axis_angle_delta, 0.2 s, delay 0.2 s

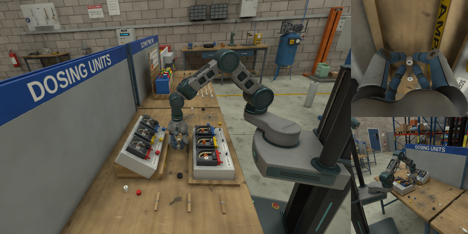R 555 51 27, 0 0 -100, 84 -54 0, 29, tips 0 -24 158, 23 0 158, 0 24 158, -25 0 157. Base. Camera 318 803 612, 27 -84 -46, -96 -28 -5

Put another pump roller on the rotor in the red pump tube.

position: 0.0 0.0 -0.3; rotation: 0.69 -0.12 -0.71 0.7; gripper: 1.3; thumb: 0.0 0.8 0.0; index: -0.9 0.0 0.0; middle: 0.0 -0.9 0.0; ring: 0.8 0.0 0.0
base: 0.0 0.0 0.0
